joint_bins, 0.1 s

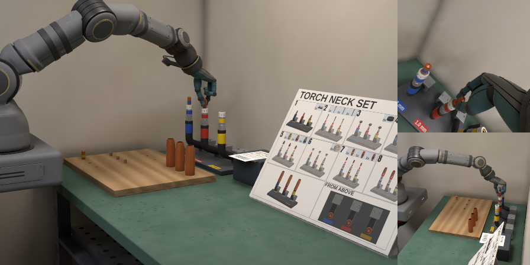R joints 17 52 46 66 122 -39 -142, 678 100 196, 5 4 -100, 100 3 5, 0, tips 9 29 105, 18 46 106, 6 38 58. Torso joints 570. Base. Camera -169 -1265 396, 51 84 -18, 86 -52 1

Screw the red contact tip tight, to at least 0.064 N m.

128 128 128 128 128 128 128 0 128 128 128 128 128 128 128 128 128 128 128 128 128
